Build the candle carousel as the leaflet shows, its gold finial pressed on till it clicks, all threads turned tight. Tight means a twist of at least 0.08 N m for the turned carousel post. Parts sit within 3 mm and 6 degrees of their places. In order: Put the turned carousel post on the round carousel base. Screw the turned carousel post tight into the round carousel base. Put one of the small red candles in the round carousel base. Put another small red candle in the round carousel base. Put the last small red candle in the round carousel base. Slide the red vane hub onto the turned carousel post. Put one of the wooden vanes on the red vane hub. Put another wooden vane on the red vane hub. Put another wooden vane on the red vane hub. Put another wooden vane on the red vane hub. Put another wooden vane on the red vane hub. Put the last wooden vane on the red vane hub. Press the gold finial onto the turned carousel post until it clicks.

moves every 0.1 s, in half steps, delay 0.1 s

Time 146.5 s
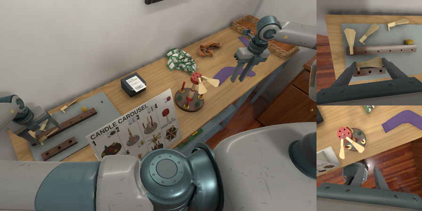C554 R607648402501600499599500515034e688583377 L387702351510599510573486567099e403599271

R343480556502490502500e342486568 L622420569523550477500
R343482556502490502500e337482557 L641440579528558473500
R341480558502490502500 L648448584530562474500e498502544
R341480558502490502500 L650448584534562472500
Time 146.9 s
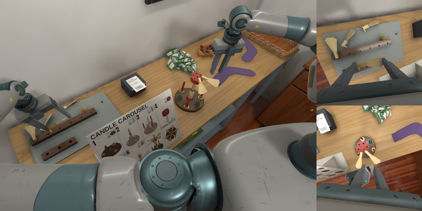C554 R582646411501600499598499520034e664581389 L404688361523596516584472546099e403597269

R341480558502490502500 L652448585536562474500
R343480558504490503500 L650448582538560475500
R343480556504490503500 L652448585541558477500
R341480558504492503500 L650448584545554478500
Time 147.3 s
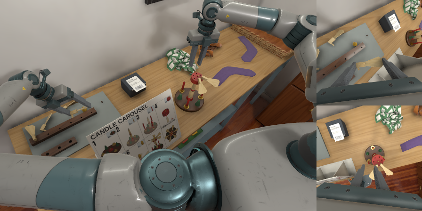C554 R557643421501600499597500525034e637579394 L427680375542588522589455509099e403598277

R343480556504492501500 L650448584549552478500e509516568
R354482553504492501500 L645448582549548478500e511514570
R369486547504492501500 L641450577549546478500
R404504536504494503500 L641450577551544481500
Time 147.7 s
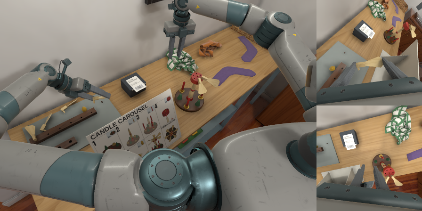C554 R532640430501600499595500530034e608578392 L450672388560575527580447471099e405600287

R441522522504496503500 L643448579555542481500
R474528513 L647446582559540482500
L649444582561536482500
L647444582565534482500
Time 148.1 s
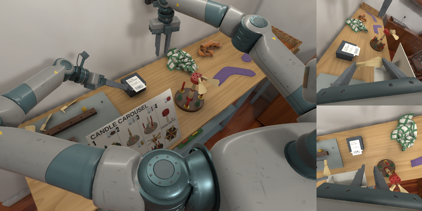C554 R518643435501600499595500533034e590580387 L472664401574560530563452439099e407604298

L645444582567530483500
L643444581567530483500e549570587
L643446579567528483500e558574592
L635452574561524484500
